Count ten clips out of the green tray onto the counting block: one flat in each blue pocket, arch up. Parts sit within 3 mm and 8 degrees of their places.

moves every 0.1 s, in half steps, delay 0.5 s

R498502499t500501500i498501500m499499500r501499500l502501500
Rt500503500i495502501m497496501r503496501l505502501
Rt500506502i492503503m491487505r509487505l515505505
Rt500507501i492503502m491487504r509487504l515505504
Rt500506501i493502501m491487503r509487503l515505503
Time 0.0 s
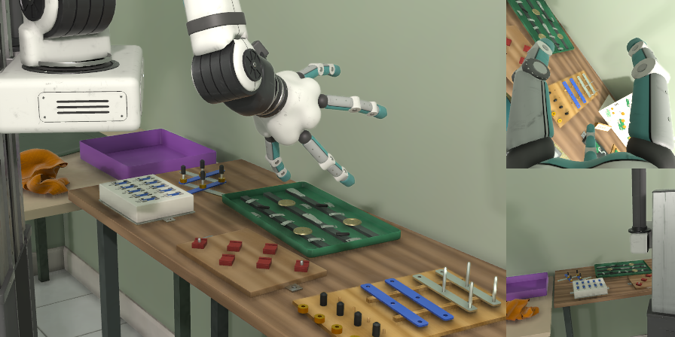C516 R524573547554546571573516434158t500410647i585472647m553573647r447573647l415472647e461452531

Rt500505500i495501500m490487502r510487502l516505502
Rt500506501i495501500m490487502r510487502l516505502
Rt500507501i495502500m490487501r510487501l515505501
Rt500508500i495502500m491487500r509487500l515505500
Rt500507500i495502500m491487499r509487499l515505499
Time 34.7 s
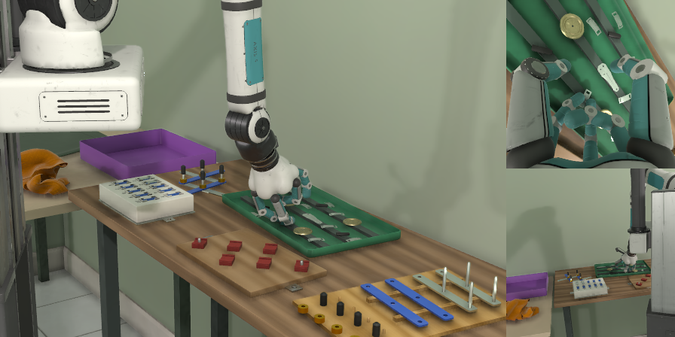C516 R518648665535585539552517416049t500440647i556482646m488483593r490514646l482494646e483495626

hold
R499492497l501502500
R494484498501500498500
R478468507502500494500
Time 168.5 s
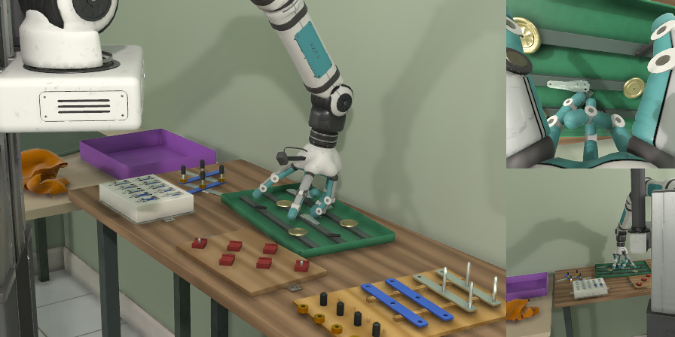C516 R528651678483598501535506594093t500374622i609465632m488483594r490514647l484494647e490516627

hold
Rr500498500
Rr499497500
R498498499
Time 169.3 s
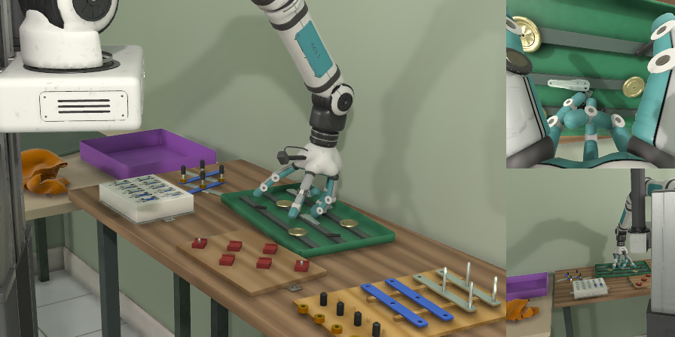C516 R529650678483598501535506594093t500374622i609465632m488483594r491514648l483495648e490516627

R475470499506522507500
R451468501510544512500
R424472504513568517500
R406478506514586520500
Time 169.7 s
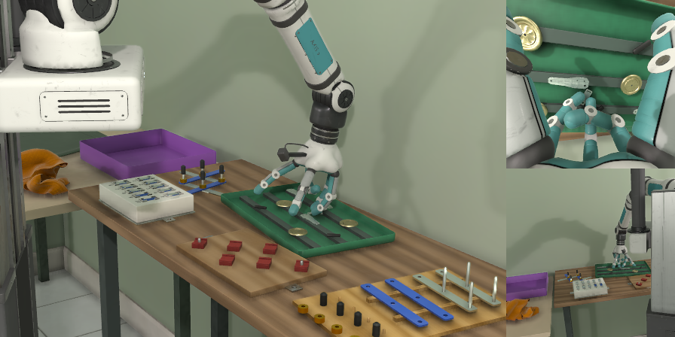C516 R529648679483598501535506594092t500374622i609465632m488483594r491513648l483494648e490515627

R399482508509592521500
R397486507503592520500
R397490507498588516500
R397492507495584513500
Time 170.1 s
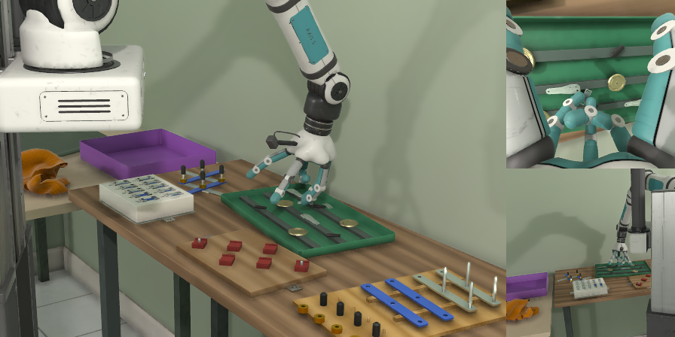C516 R519641680477596513561504579092t500374622i609465632m488483594r491513648l482494648e488503625

R395492506492580510500
R396494504489576507500
R395496506488572504500
R394498506489570502500
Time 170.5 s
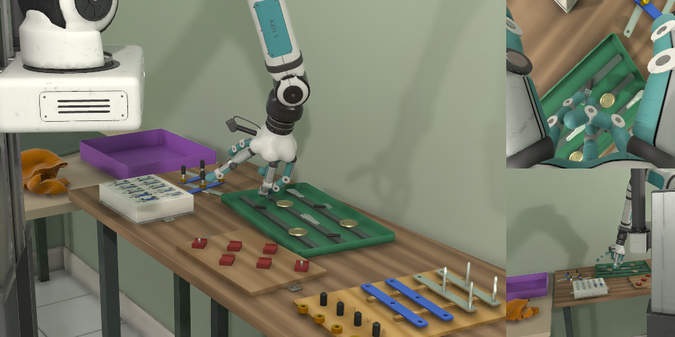C516 R498638682480593531596512524092t500374622i609465632m488483594r491513648l482494648e480490626

R394500504487570500500
R395502502485570499500
R393506501488570498500
R396510500489568500500
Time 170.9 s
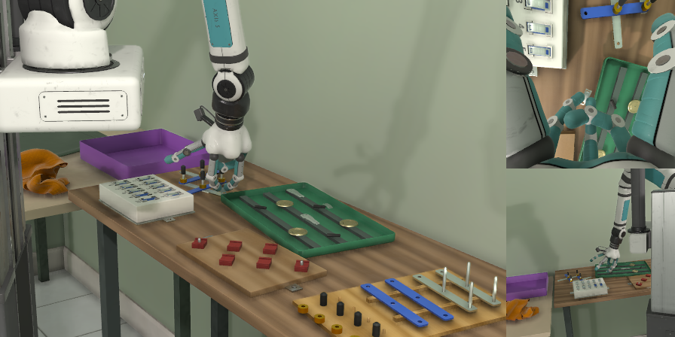C516 R477636684494595531593517467092t500374622i609465632m488483594r491513648l482494648e464483632

R413514498491558501500
R436514495491544501500
R463512497495526502500
R482512498497512501500
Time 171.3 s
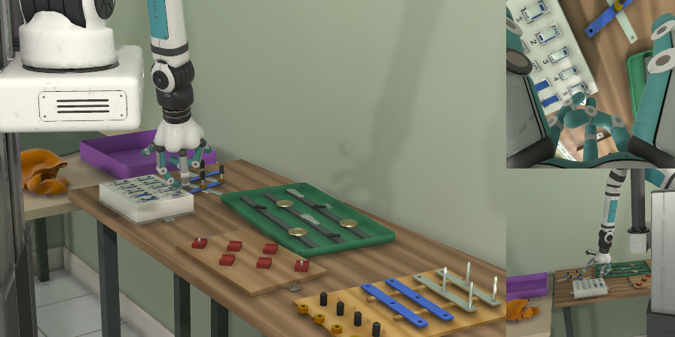C516 R455636686509597521564511424092t500374622i609465632m488483594r491513648l482494648e443480637

hold
hold
hold
hold
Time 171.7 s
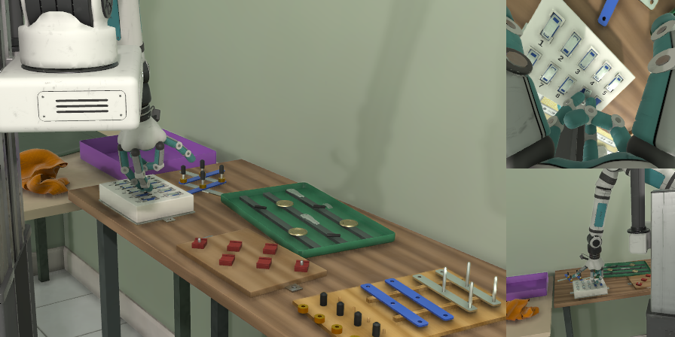C516 R441638685514598512536506407092t500374622i609465632m488483594r491513648l482494648e432482640

hold
R503502497
hold
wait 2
R502506494500520500500
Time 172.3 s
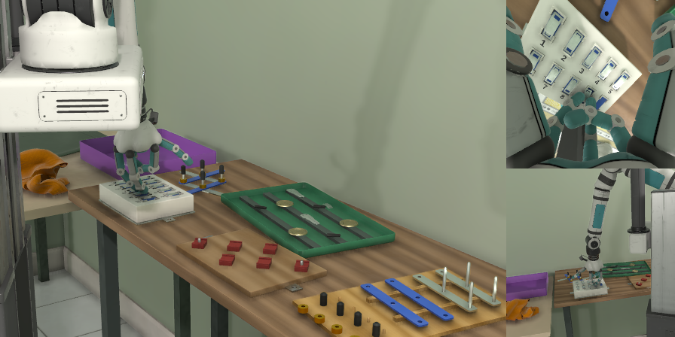C516 R440639686514598511534505406092t500374622i609465632m488483594r491513648l482494648e430484641

R503508492500536500500
R500508494500530500500
R500506496500514500500
hold
R501504498
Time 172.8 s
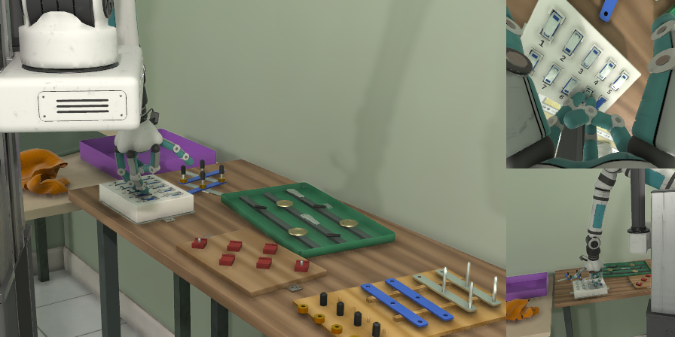C516 R440640685514598511534505406092t500374622i609465632m488483594r491513648l482494648e431484641

hold
hold
R501498498
R501496498
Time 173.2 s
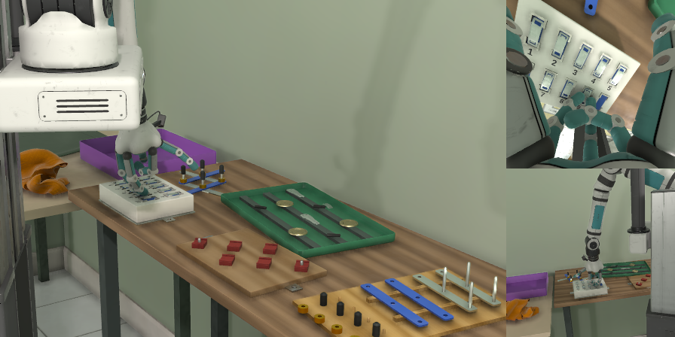C516 R441641685516598507515505401091t500374622i609465632m488483594r492512647l483494648e430485642

R501496498r499499500
R501498498502502501500
hold
R501500498500500500500
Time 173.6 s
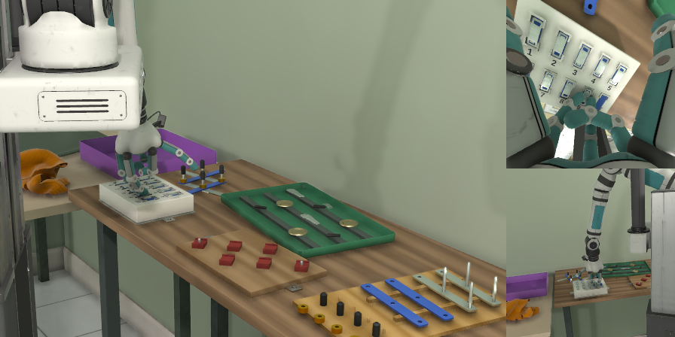C516 R441641685516598507515505401091t500374622i609465632m488483594r492512647l483494648e430485641

hold
hold
R499502497
hold
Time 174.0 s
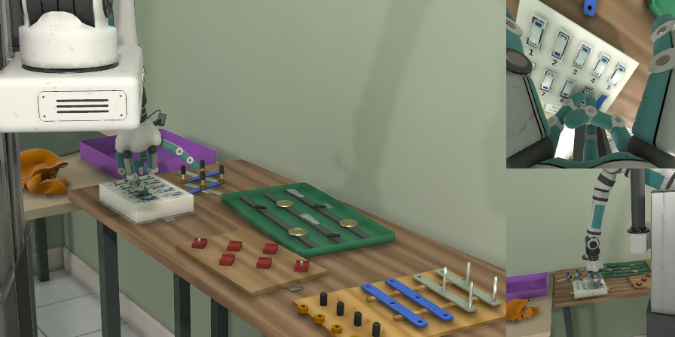C516 R441640685516598508515505401091t500374622i609465632m488483594r492512647l482494648e430484641

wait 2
R501504498500504500500
R501508498500506500500
R501508498500506500500
R501506496
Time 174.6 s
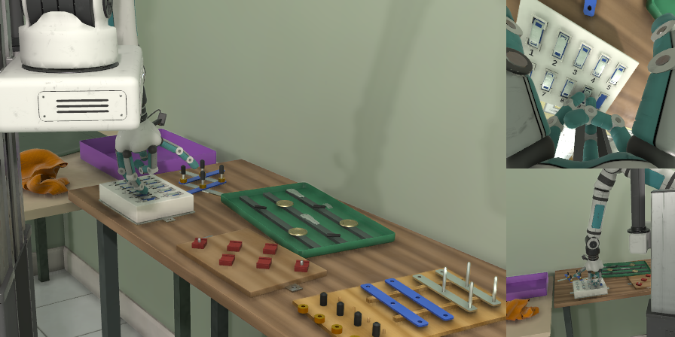C516 R441640685516598508515505401091t500374622i609465632m488483594r492512647l482494648e430484641

hold
hold
Rl501501500
hold
hold
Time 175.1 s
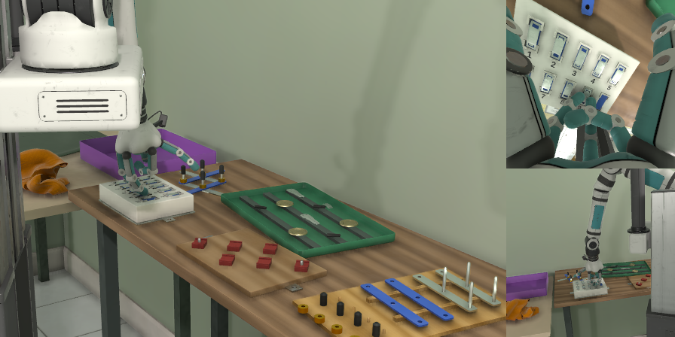C516 R441641685516599507511505401091t500374622i609465632m488483594r492512647l482494648e430485642

Rr499501500l498500500
Rl498501500
hold
Rr499501500
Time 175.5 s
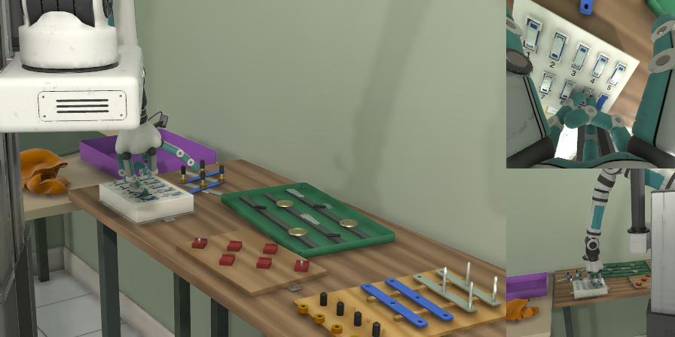C516 R441641685516599507511505401091t500374622i609465632m488483594r492512647l483494648e430485642

Rr499501500l498501500
Rr499501500
Rr499501500
Rr499501500
